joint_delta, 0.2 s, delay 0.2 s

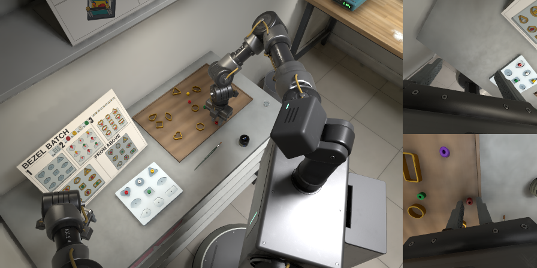R joints 77 72 -119 115 -53 -20 59, 328 -463 30, 0 0 -100, -93 38 0, 27. L joints 100 17 -117 78 -68 14 151, 602 193 190, 0 0 -100, 0 -100 0, 110. Torso joints 866. Base. Camera 223 358 1267, 11 -51 -86, -96 -27 4

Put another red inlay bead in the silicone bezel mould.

R490496499492511498495484 B500500500
